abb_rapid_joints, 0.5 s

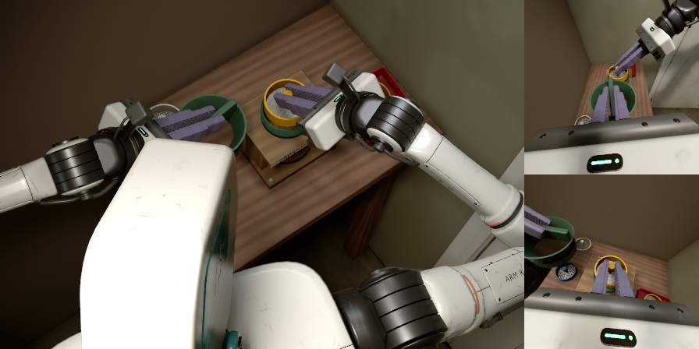R joints -1 62 9 136 -119 67 16, 470 -279 999, 70 30 -65, 39 -92 0, 14. L joints 94 26 -91 114 -114 38 34, 444 -141 1058, 30 -77 -56, -93 -37 0, 11. Torso joints 366. Base. Camera -73 -21 2045, 37 -15 -92, -36 -93 0
T_ROB_R: MoveAbsJ [-1.3,61.9,9.1,135.7,-119.2,67.4,16.3], vmax, fine, tool0;
T_ROB_R: g_MoveTo 14.4;
T_ROB_L: MoveAbsJ [93.6,25.5,-91.3,114.2,-114.3,38.2,34.1], vmax, fine, tool0;
T_ROB_L: g_MoveTo 11.0;
Set_torso [366.4];
Set_base [0.0,0.0,0.0];

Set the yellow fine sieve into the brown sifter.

T_ROB_R: MoveAbsJ [-4.9,59.6,8.3,135.0,-122.7,64.6,14.5], vmax, fine, tool0;
T_ROB_R: g_MoveTo 0.4;
T_ROB_L: MoveAbsJ [93.6,25.6,-91.2,114.3,-114.3,38.2,34.1], vmax, fine, tool0;
T_ROB_L: g_MoveTo 0.0;
Set_base [0.1,0.1,0.0];
